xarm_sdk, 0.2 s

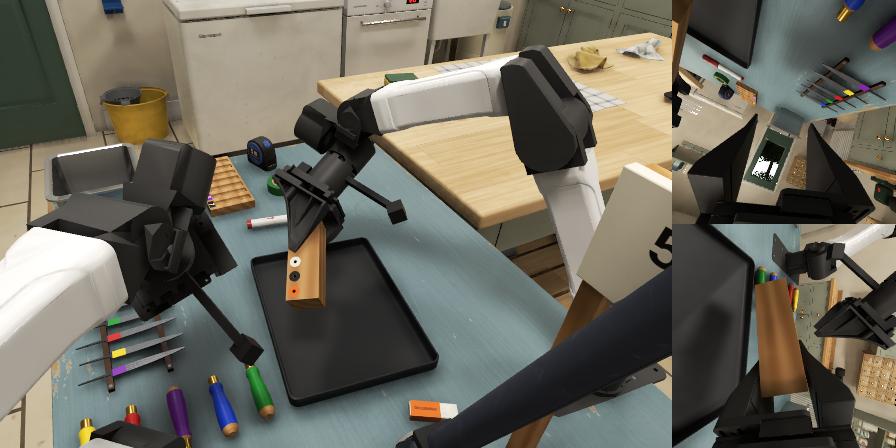R 297 60 134, -40 79 -46, -28 38 88, 38. L 264 214 141, 75 0 -66, -22 94 -26, 66. Camera -200 202 568, 75 -29 -60, -34 -94 3
right.set_servo_cartesian([297.4, 60.4, 134.0, 117.7, 3.8, -151.1])
right.set_gripper_position(428)
left.set_servo_cartesian([264.1, 213.8, 141.4, -158.6, 44.6, -151.2])
left.set_gripper_position(744)

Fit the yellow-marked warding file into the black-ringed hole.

right.set_servo_cartesian([297.4, 60.3, 133.9, 117.6, 3.7, -151.1])
right.set_gripper_position(315)
left.set_servo_cartesian([270.0, 235.4, 137.6, -161.0, 41.5, -145.7])
